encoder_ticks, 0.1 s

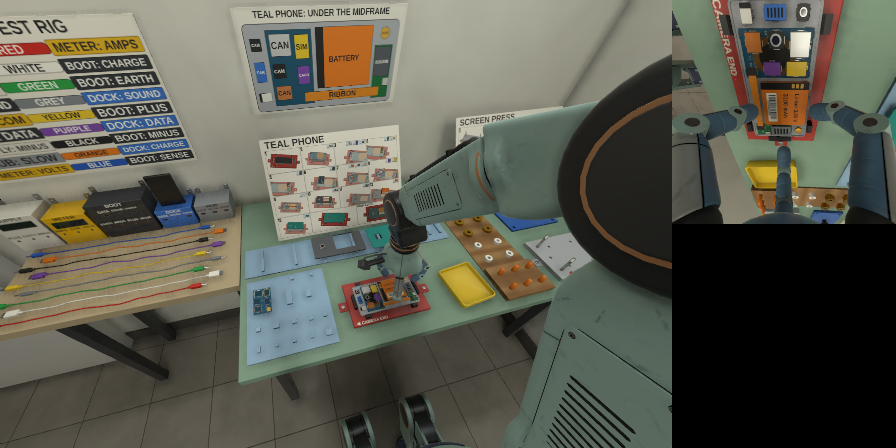R joints 3 4 124 -8 42 33, 342 -43 849, -4 -10 -99, 86 -50 2, 64, tips 0 -40 142, 35 20 142, -34 20 142. Torso joints 145. Base. Head -14 46. Camera 62 190 1396, 68 -17 -72, -25 -97 0
2082,2098,3463,1960,2525,2426,64,0,-40,142,35,20,142,-34,20,142,145,0,0,2048,1886,2568

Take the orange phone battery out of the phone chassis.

2082,2103,3465,1959,2519,2428,64,0,-40,142,34,20,143,-34,20,142,145,0,0,2048,1886,2568
